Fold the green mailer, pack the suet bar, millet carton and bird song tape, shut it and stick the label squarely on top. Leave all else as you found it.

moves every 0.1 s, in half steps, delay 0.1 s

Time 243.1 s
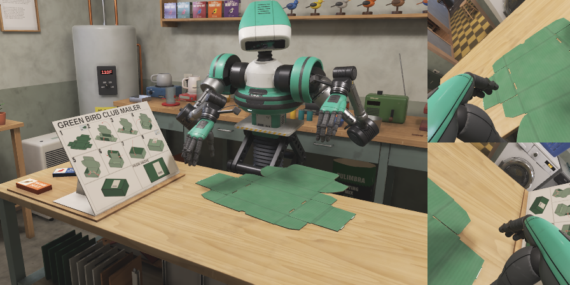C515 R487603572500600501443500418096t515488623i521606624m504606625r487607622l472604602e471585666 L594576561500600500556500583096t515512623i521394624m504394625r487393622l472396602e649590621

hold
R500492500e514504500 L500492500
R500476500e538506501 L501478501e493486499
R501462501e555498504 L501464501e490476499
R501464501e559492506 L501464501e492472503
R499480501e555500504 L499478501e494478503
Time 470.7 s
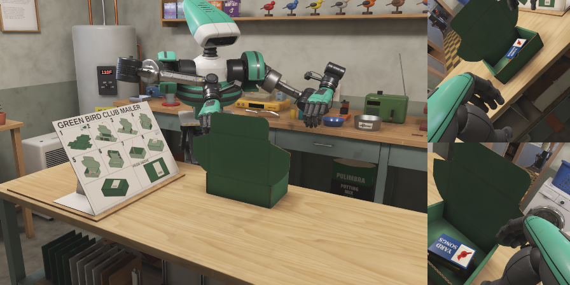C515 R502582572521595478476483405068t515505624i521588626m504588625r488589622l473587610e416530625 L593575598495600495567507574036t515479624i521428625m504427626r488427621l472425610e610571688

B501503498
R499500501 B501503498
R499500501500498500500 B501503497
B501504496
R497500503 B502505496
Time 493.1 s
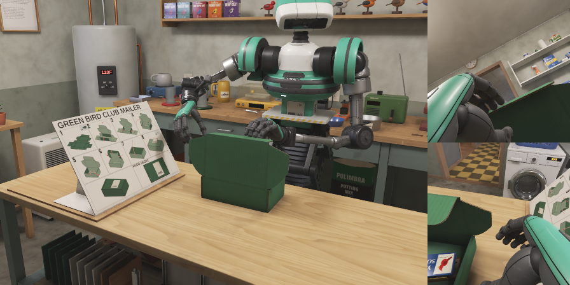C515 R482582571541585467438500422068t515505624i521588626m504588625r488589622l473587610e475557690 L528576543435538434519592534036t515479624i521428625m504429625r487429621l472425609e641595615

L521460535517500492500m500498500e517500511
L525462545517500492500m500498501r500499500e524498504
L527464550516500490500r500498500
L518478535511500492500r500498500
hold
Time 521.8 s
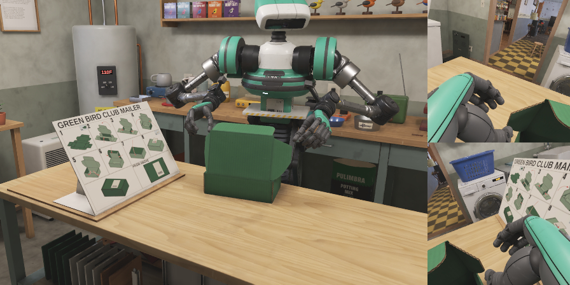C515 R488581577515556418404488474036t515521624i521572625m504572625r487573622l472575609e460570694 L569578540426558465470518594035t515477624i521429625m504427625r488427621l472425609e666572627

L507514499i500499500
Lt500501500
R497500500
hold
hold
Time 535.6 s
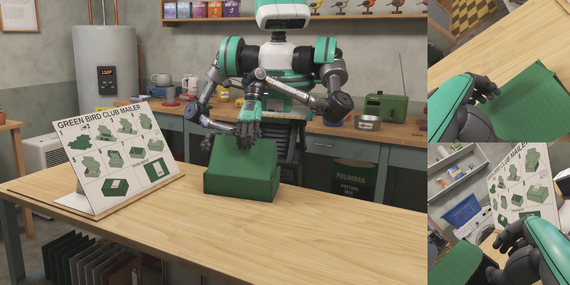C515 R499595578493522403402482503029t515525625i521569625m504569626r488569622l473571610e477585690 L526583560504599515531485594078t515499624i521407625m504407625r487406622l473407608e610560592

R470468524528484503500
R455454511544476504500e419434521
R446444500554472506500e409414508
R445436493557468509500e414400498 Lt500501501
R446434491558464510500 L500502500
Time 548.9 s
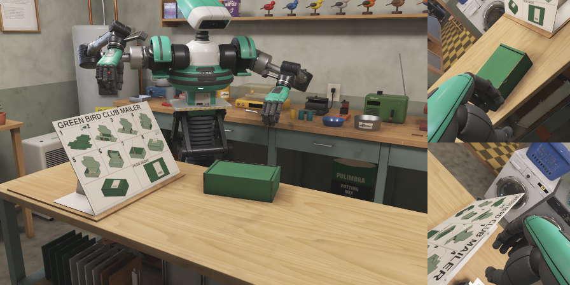C515 R406544590509599506469509405029t515525625i521569625m505569626r488569622l473571610e361515679 L555575605499600500561501579036t515479624i521428625m504428625r488426622l473425609e600547699

R438570497523514492500
R445584493527512493500
R453594490530512493500
R455598489530510493500
R458598489531510494500
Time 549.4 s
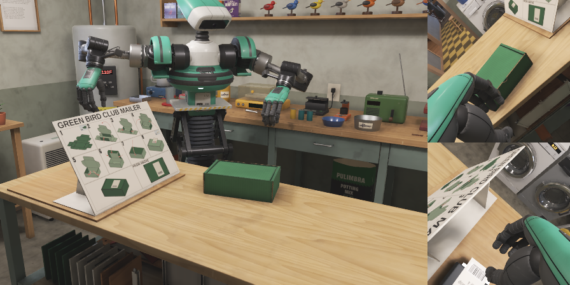C515 R391564590519594527459532415029t515525625i521569625m505569626r488569622l473571610e362518677 L555575605499600500561501579036t515479624i521428625m504428625r488426622l473425609e600547699

R460592489528510494500
R476560493517506497500
hold
hold
hold
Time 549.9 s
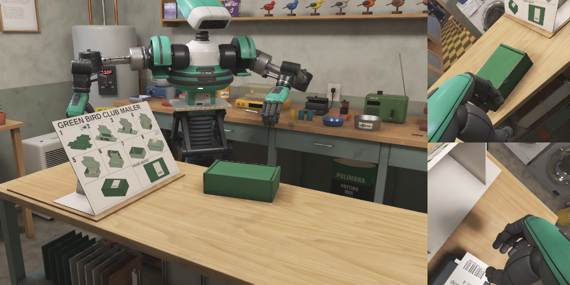C515 R384580588524588541457547423029t515525625i521569625m505569626r488569622l473571610e364526671 L555575605499600500561501579036t515479624i521428625m504428625r488426622l473425609e600547699

R501498501
hold
R501500499
hold
hold
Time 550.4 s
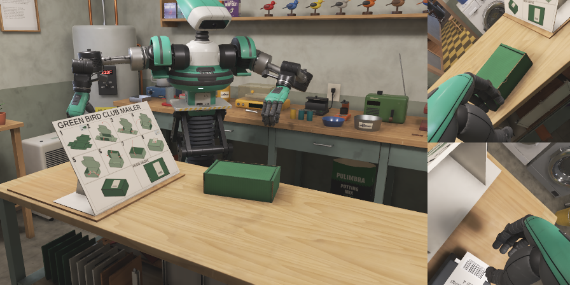C515 R385579588523588541456547423029t515525625i521569625m505569626r488569622l473571610e364526671 L555575605499600500561501579036t515479624i521428625m504428625r488426622l473425609e600547699

hold
R489530494518502490500
R479562490537504480500e538562439
R482580490542502475500e551566429
R487572493538502479500
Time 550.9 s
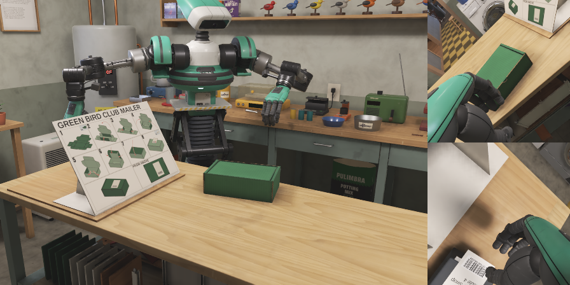C515 R382589588534575556462566435029t515525625i521569625m505569626r488569622l473571610e370535661 L555575605499600500561501579036t515479624i521428625m504428625r488426622l473425609e600547699

R494566503531500483500
R500554511525500486500
R504546518518500490500
R510536521513500493500
R513524524
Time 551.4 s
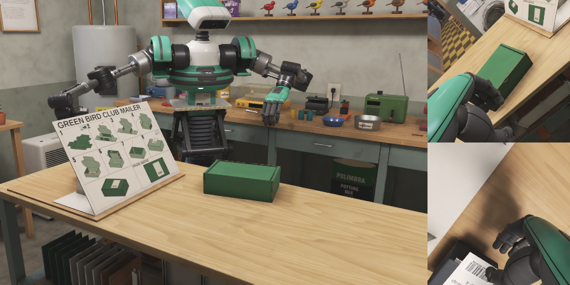C515 R383602591543556571471583451029t515525625i521569625m505569626r488569622l473571610e380543652 L555575605499600500561501579036t515479624i521428625m504428625r488426622l473425609e600547699

R516512527
R517502528
R516498527
R508498517
hold
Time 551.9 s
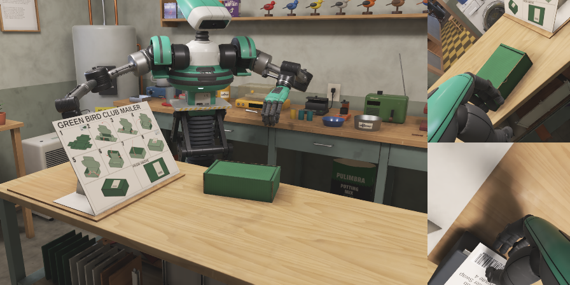C515 R386604598543556571471583452029t515525625i521569625m505569626r488569622l473571610e374543659 L555575605499600500561501579036t515479624i521428625m504428625r488426622l473425609e600547699

hold
hold
Rt500504500i500498500m499497500r500497500l500498500
Rt500506500i500495500m499494500r500495500l500496500
Rt500506500r500495500l500496500
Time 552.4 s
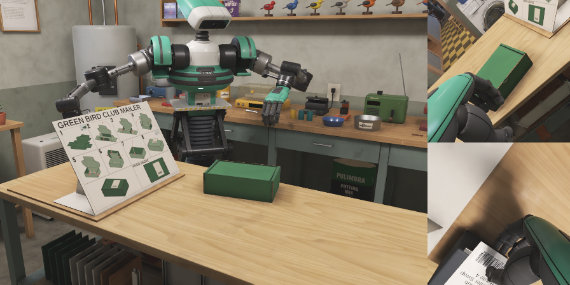C515 R386604597543556571471583452023t515528625i521567625m504566626r488566622l473570610e374543659 L555575605499600500561501579036t515479624i521428625m504428625r488426622l473425609e600547699

Rt500505500i500495500m500494500r500495500l500495500
Rt500505500i500495500m500494500r500495500l500494500
Rt500505500i500495500m500494500r500495500l500494499
Rt500505500i500495500m500494500r500495500l500494499
Rt500505500i500495500m500494500r500495500l500494500
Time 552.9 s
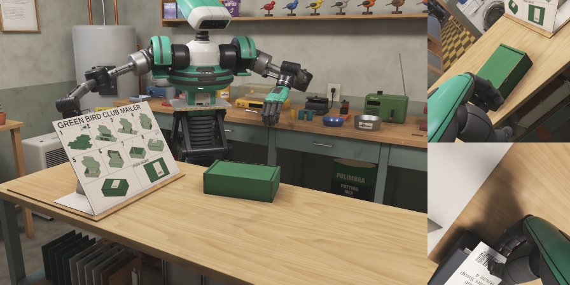C515 R386604597543556571471583452007t515536625i521559625m504557626r488558622l473561609e374543659 L555575605499600500561501579036t515479624i521428625m504428625r488426622l473425609e600547699

Rt500505500i500495500m500494500r500495500
Rt500506500i500495500r500494500l500495500
Rt500502499i500494500m501498499l500495500
Rt500507497i500498499m501497498r500494500l500494500
Rt501513495i500495497m501496497
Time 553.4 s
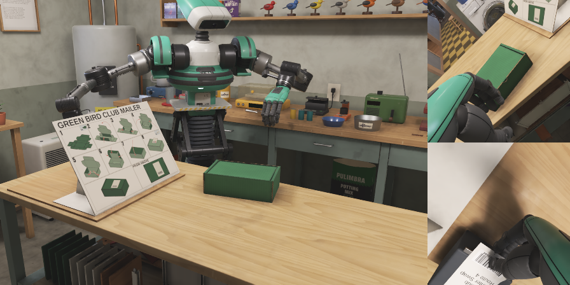C515 R386604597543556571471583452000t515539625i521554627m504552626r488551622l472553609e375543658 L555575605499600500561501579036t515479624i521428625m504428625r488426622l473425609e600547699

Rt502517494i499494496m500496498
Rm500496498
Rm500495498
Rt502514495
R499500499m500494497
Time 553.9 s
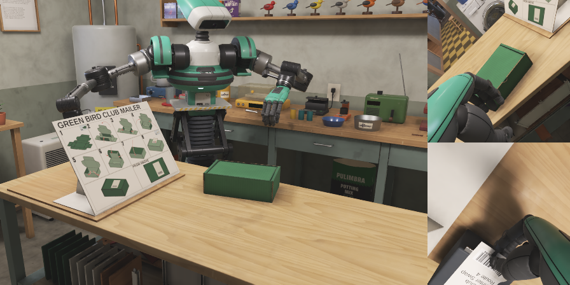C515 R387604598543556571472583452000t515542624i520554625m504553626r488548622l472550609e374543659 L555575605499600500561501579036t515479624i521428625m504428625r488426622l473425609e600547699

hold
R499498499
R499490499
R499480499
R497470497
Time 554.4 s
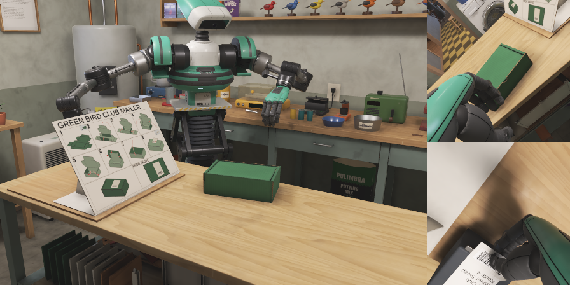C515 R387602598543556571471583452000t515542624i520554625m503553626r488548622l472550609e374542659 L555575605499600500561501579036t515479624i521428625m504428625r488426622l473425609e600547699

R497464497
R500462500t501512495i500493497
R500462500
R500462500499500501500
R499460499497500503500
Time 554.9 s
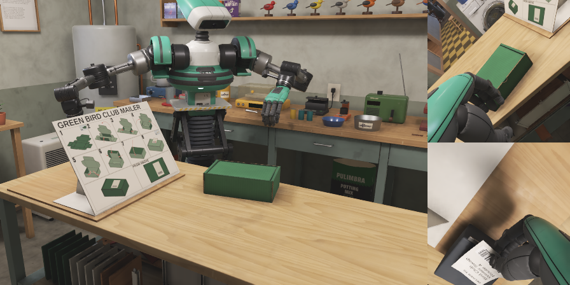C515 R386592597543557571471582451000t516542624i521554625m503552625r488548622l472550609e373539659 L555575605499600500561501579036t515479624i521428625m504428625r488426622l473425609e600547699

R499460499494500503500
R497460497493500504500
R499454499489500506500
R499446499486500508500
R500442500482500510500
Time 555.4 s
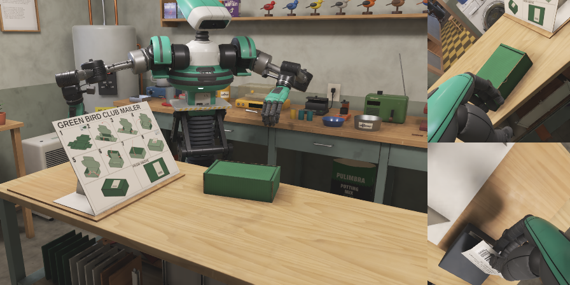C515 R386581596539565565467576445000t516542624i521554625m503552625r488548622l472550609e369534663 L555575605499600500561501579036t515479624i521428625m504428625r488426622l473425609e600547699

R501444501482500510500
R500462503
R499486501497500503500
hold
hold
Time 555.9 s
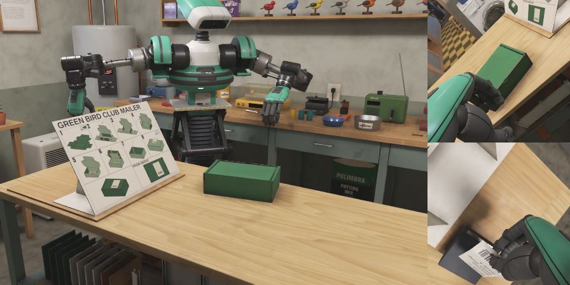C515 R385573596536572560463569438000t516542624i521554625m503552625r488548622l472550609e367530666 L555575605499600500561501579036t515479624i521428625m504428625r488426622l473425609e600547699

hold
hold
R504454504486482500500
R510408507472462500500
R511384511465452501500
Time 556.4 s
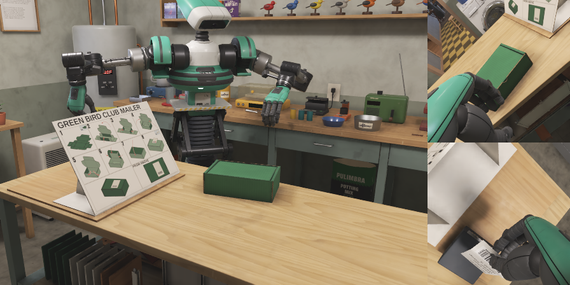C515 R386565596528578557471563428000t516542624i521554625m503552625r488548622l472550609e365526669 L555575605499600500561501579036t515479624i521428625m504428625r488426622l473425609e600547699

R511386514465452501500
R513392513465452501500
R518398510467452501500
R527408507467452501500t500512496
R538420504469450503500
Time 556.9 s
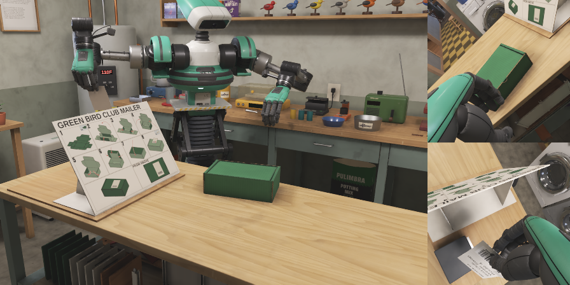C515 R390538599505593537508536407000t516542624i521554625m503552625r488548622l472550609e362517677 L555575605499600500561501579036t515479624i521428625m504428625r488426622l473425609e600547699

R549432501469450503500
R559444500472450503500
R565452497473448504500
R569458496473448504500
R574464494473448504500e511520463
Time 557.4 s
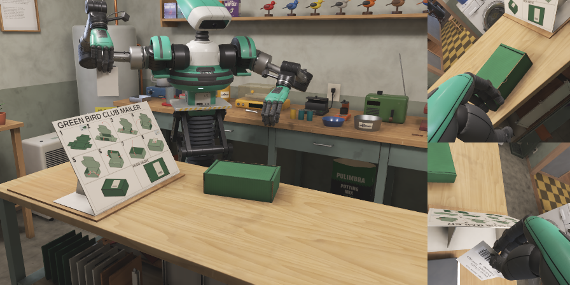C515 R405524597489599509550513414000t515542624i521554625m503552625r488548622l472550609e363520673 L555575605499600500561501579036t515479624i521428625m504428625r488426622l473425609e600547699

R575466496475448506500e516516459
R579474494475450508500e526520449
R583482493477450511500e531524443
R589494493480452514500e538522439
R596502492480454517500e545520438
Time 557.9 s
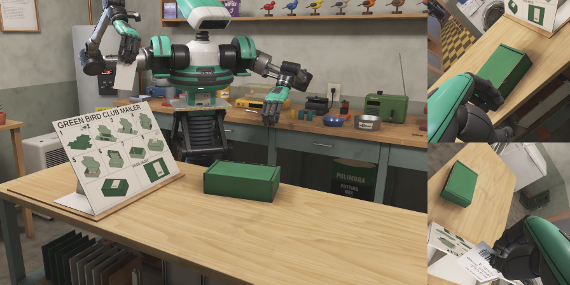C515 R426518594482597481582504443000t515542624i521554625m503552625r488548622l472550609e371525659 L555575605499600500561501579036t515479624i521428625m504428625r488426622l473425609e600547699

R602514492483456520500
R605520492484456521500
R606524490483456523500
R607524489483456523500
R606524490483456523500
